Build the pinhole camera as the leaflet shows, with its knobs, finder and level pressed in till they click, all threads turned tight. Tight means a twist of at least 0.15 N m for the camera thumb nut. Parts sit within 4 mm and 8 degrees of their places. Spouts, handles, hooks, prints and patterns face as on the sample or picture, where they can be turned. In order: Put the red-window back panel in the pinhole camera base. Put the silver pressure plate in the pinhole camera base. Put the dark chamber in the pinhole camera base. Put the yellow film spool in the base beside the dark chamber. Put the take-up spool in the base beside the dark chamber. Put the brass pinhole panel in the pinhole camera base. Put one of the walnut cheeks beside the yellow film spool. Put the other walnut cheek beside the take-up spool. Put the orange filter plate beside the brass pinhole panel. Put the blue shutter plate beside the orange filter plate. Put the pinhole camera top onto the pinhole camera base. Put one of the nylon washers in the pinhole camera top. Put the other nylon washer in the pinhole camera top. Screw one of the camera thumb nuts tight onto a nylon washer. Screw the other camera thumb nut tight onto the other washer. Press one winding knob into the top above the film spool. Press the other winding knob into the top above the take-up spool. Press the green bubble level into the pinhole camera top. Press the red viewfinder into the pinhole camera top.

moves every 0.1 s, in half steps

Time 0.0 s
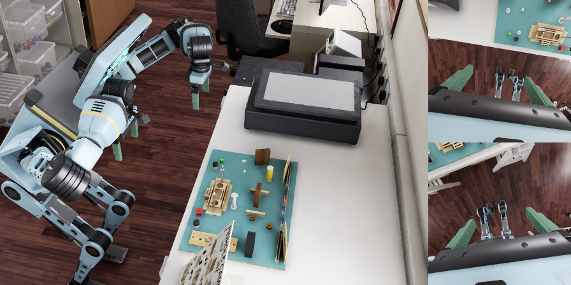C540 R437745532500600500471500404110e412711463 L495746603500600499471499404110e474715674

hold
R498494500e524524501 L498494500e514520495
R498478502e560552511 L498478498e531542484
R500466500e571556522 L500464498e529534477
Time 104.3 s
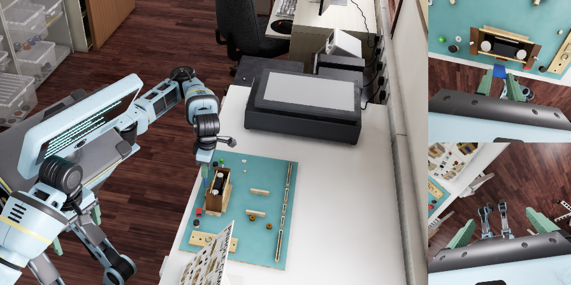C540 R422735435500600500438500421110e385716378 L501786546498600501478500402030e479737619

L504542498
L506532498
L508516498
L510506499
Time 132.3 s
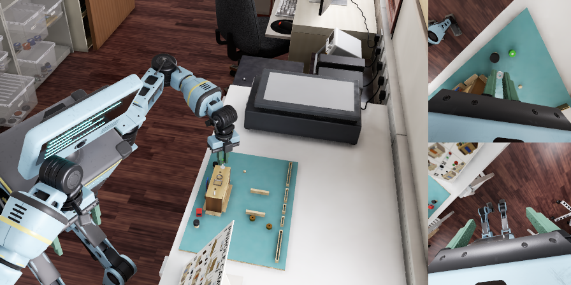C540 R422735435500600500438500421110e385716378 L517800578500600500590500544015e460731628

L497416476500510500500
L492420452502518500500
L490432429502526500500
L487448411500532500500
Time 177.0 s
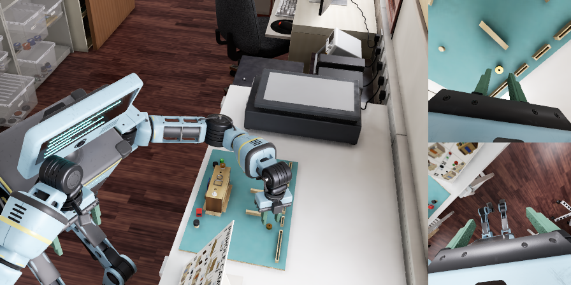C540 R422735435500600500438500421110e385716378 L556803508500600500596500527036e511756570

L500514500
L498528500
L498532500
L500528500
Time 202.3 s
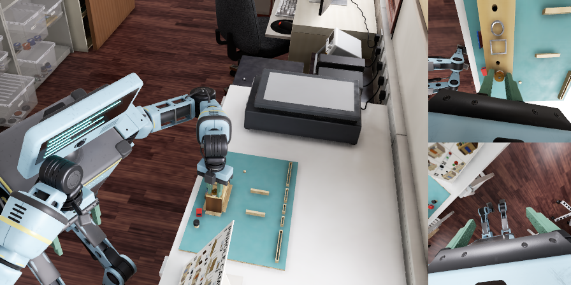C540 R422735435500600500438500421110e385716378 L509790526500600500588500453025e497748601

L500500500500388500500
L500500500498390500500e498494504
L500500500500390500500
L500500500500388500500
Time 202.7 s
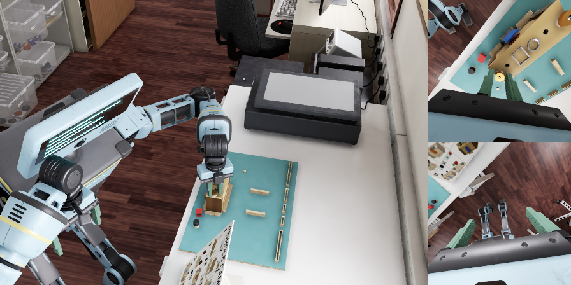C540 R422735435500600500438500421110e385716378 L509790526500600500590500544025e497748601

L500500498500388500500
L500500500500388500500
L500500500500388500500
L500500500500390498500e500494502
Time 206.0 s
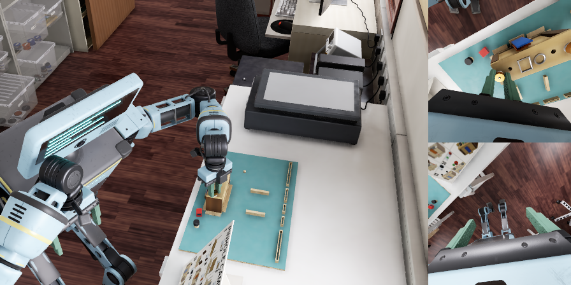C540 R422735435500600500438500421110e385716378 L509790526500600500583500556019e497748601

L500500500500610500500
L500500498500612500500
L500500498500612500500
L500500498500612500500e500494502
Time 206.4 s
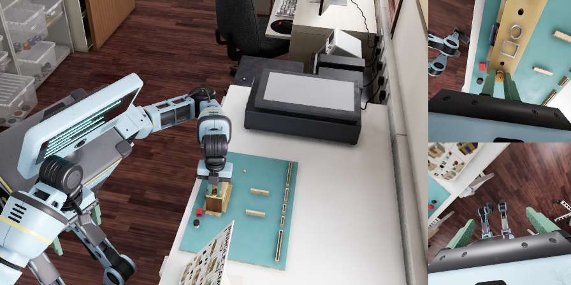C540 R422735435500600500438500421110e385716378 L509790526500600500597500477019e497748601

L500500498500612500500
L500500498500610500500
L500500498500610500500
L500500498500612500500
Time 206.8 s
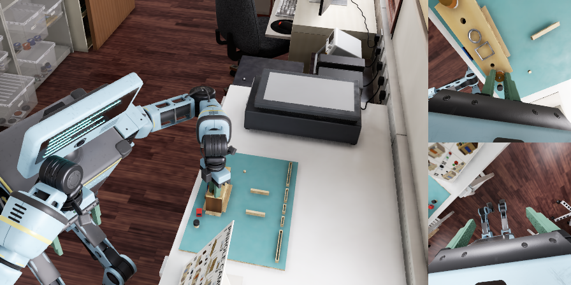C540 R422735435500600500438500421110e385716378 L509790526500600500548500412019e497748601

L500500498500612500500
L500500498500612500500
L500500500500610500500
L500500500500610500500
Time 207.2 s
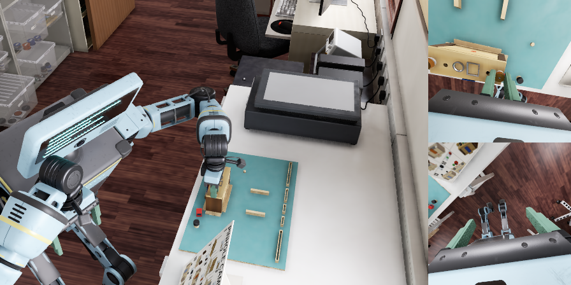C540 R422735435500600500438500421110e385716378 L509790526500600499467500405019e496748601

L500500500502612500500e502496500
L500500500502612500500
L500500500500610500500
L500500500500574500500
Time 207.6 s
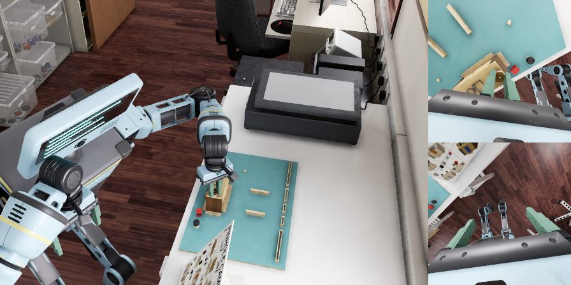C540 R422735435500600500438500421110e385716378 L509790526500600500408500460018e497748601

L500500500500530500500
L500500500500494500500
hold
hold
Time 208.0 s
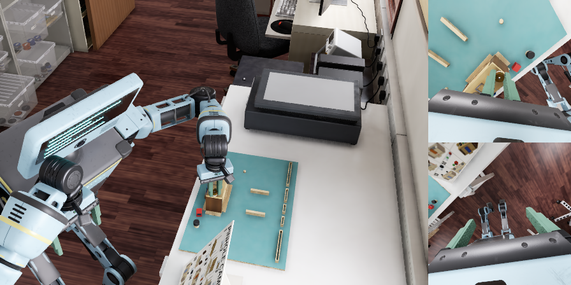C540 R422735435500600500438500421110e385716378 L509790526500600500405500468018e497748601

hold
hold
L500500500500506500500
L500500500500512500500
hold
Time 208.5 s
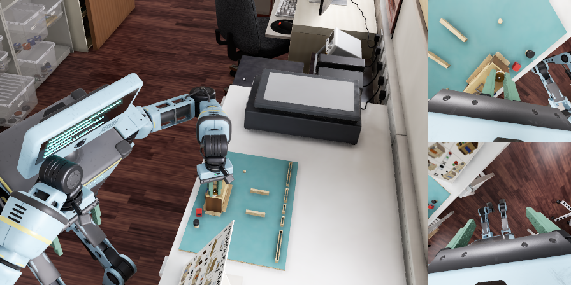C540 R422735435500600500438500421110e385716378 L508790526500600500404500471018e497748601

hold
L500500500500502500510
hold
hold
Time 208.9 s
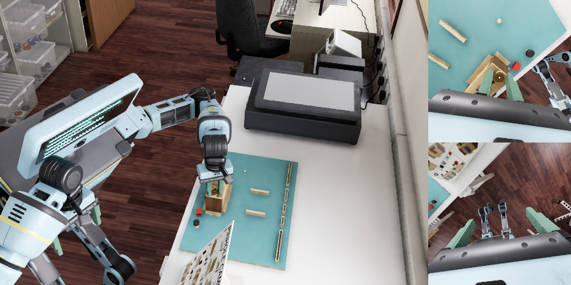C540 R422735435500600500438500421110e385716378 L508790526500600500404500472028e497748601

hold
L500498500
L502486504500498500500
L501472510500492500500
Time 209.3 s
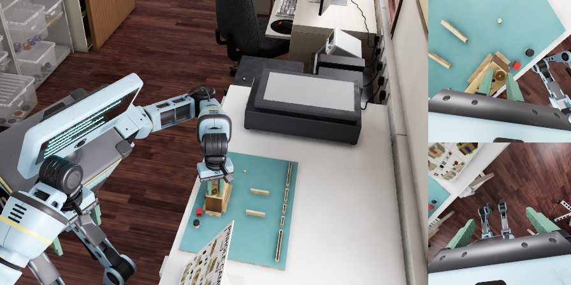C540 R422735435500600500438500421110e385716378 L509788527500600500404500471028e497747601

L502468530500478500500
L501472554500462500509
L502478574500446500500
L504482586500436500500
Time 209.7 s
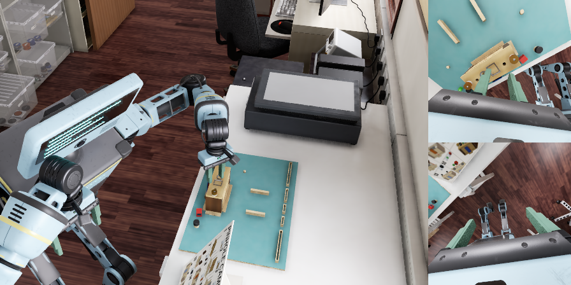C540 R422735435500600500438500421110e385716378 L509782539500600500418500442037e489740610

L503488592500430500500
L503494594500428500500e407444561
L503502596500428500500
L503508596500430500500
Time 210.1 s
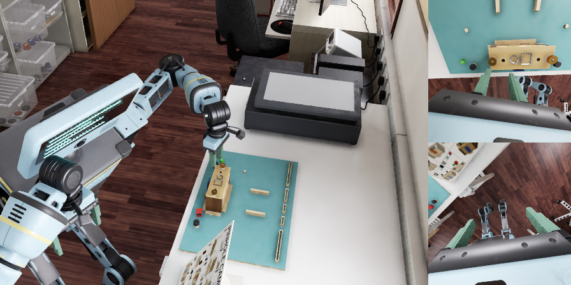C540 R422735435500600500438500421110e385716378 L510782560501600500460500408037e469728623

L503518592500432500500
L504528582500438500500
L502538570500448500500e453484512
L503544556500458500500
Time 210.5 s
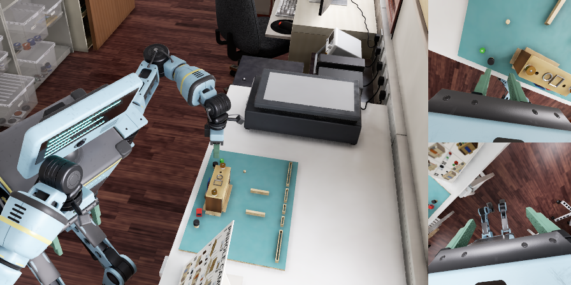C540 R422735435500600500438500421110e385716378 L510788577501600499503499400037e454721628

L502546538502470500500
L501544524502482500500
L499540514500490500500
L500532508
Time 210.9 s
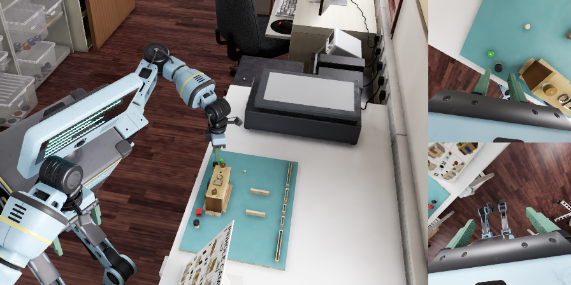C540 R422735435500600500438500421110e385716378 L511798582500600500516500401037e453720628

L500522502500498500500
L500514500
hold
L500502500
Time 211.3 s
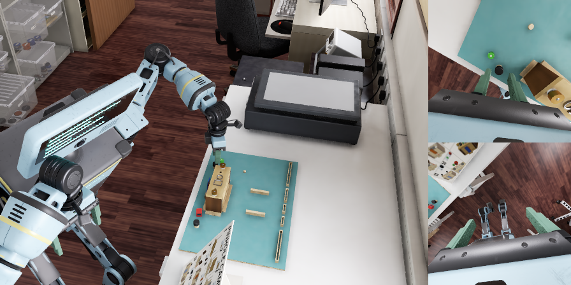C540 R422735435500600500438500421110e385716378 L511800582500600500516500401037e454720628

hold
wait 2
L498514500
L498526500
L498530500
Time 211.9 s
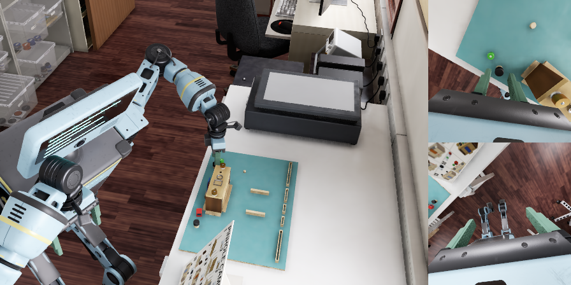C540 R422735435500600500438500421110e385716378 L510803582500600500516500401037e455720628

L498528500e506510500
L500522500
L500514500
L500506500
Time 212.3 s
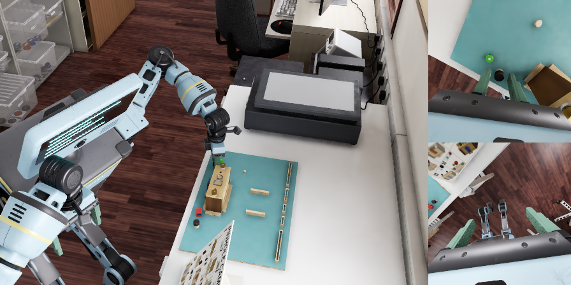C540 R422735435500600500438500421110e385716378 L510808582500600500516500401037e456722628

hold
hold
L500500500500500500463
hold
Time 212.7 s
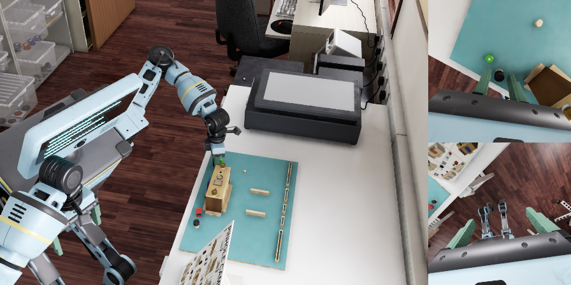C540 R422735435500600500438500421110e385716378 L510808582500600500516500401029e456722628

hold
hold
hold
hold
L500488500
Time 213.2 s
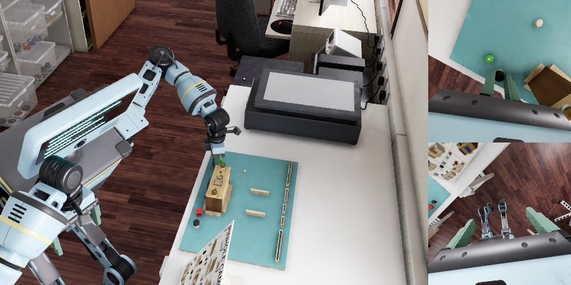C540 R422735435500600500438500421110e385716378 L510808582500600500516500401020e456722628

L502474500
L502458498500498500500
L500446496500494500500
L501434486500482500500
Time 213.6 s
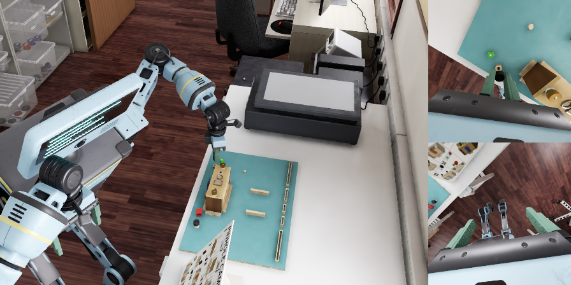C540 R422735435500600500438500421110e385716378 L510798582501600500520500402020e453720628

L503428472500468500500e500500500
L506430456500446500500e520508495
L509438442500428500500
L511452436500422500500
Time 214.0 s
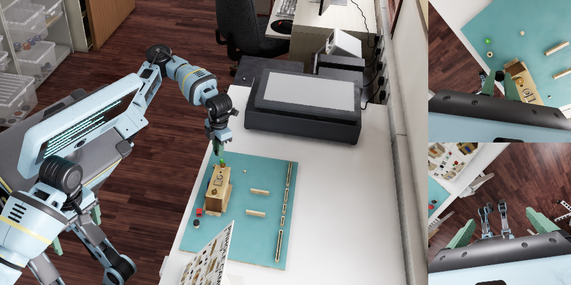C540 R422735435500600500438500421110e385716378 L512783571501600500560500420020e457720627

L509468436500424502500
L509484442500430500500
L507496448500438500500
L506506456498446500500
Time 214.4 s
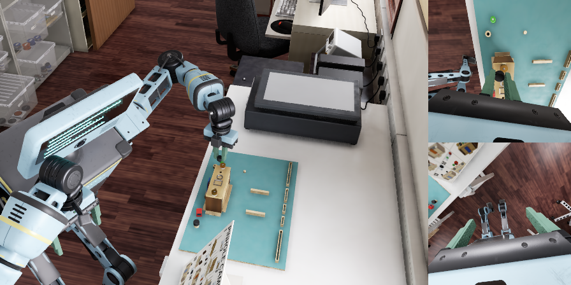C540 R422735435500600500438500421110e385716378 L514780559500600500591500458020e468724623

L506514464498454500500
L503520476500468500500
L501524486500482500500
L500520494
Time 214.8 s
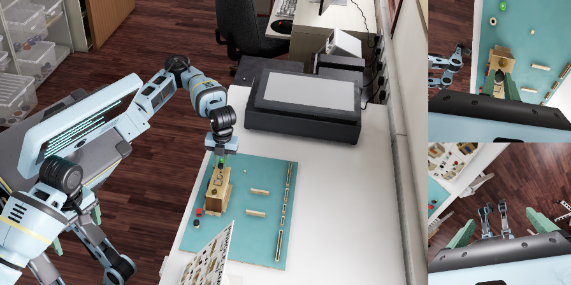C540 R422735435500600500438500421110e385716378 L514785554500600500597500478020e474727620

L500512498
L500506500
hold
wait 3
L500502500
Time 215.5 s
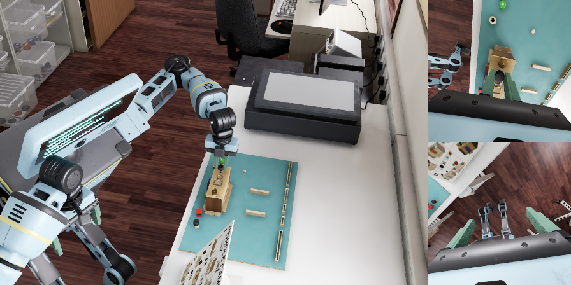C540 R422735435500600500438500421110e385716378 L514786554500600500597500478020e474727620

hold
L500506500
L500508500e502508500
L500510500
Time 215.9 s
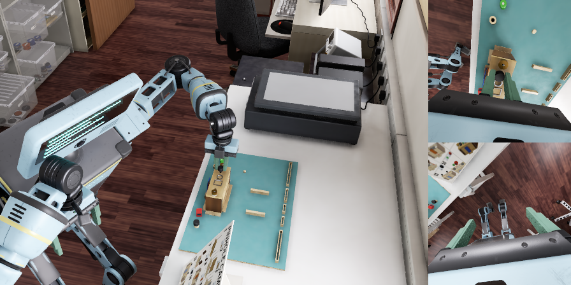C540 R422735435500600500438500421110e385716378 L514787554500600500597500478020e474728620

L500510500500500498500
L500510500
L500510500
L500508500
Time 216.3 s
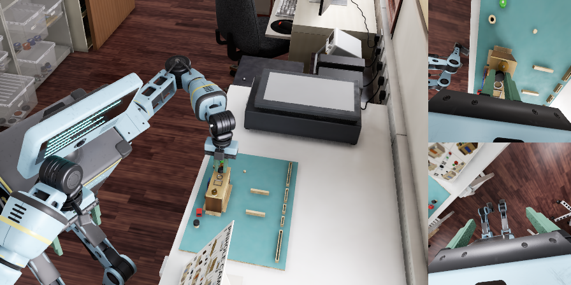C540 R422735435500600500438500421110e385716378 L514789554501600500597499478020e474728620

L500504500
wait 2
L500508500
L500514500
L500520500
